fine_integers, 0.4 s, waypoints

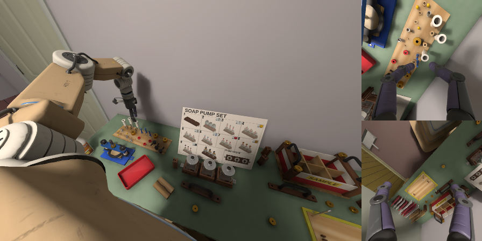R 283 -313 355, 0 0 -100, 50 87 0, 126, tips 0 -74 146, 0 74 147. L 365 620 135, 0 0 -100, 67 74 0, 30, tips 0 24 146, 0 -23 147. Base. Head 38 42. Camera 90 52 622, 59 45 -67, 61 -79 0
28297,-31265,35511,8127,30331,-59,12610,0,-7442,14611,0,7367,14672,36510,61980,13472,-11246,-29328,59,3031,0,2385,14629,0,-2307,14659,0,0,0,6556,7339

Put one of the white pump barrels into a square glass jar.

28299,-31258,35504,8130,30334,-60,12610,0,-7436,14613,0,7360,14675,36536,62730,12526,-11087,-29435,-27,3081,0,2335,14635,0,-2343,14668,-2,-2,2,6558,7341
